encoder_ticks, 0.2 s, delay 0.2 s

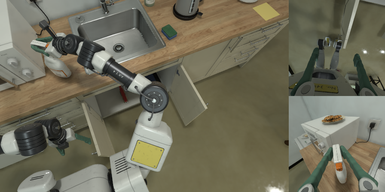R joints 1 145 67 82 -24 22 119, 831 -120 1000, 63 69 -34, 74 -67 2, 23. L joints 169 -5 -81 98 -84 47 -160, 399 -70 721, -21 -1 -98, 0 -100 1, 124. Torso joints 127. Camera 202 -369 1571, 34 -15 -93, -40 -92 0
2060,3693,2809,2978,1776,2300,3405,23,3976,1988,1123,3166,1095,2578,230,124,127

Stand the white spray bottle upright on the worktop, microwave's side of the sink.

2053,3683,2808,2993,1784,2286,3402,14,3976,1987,1122,3165,1095,2578,229,124,127
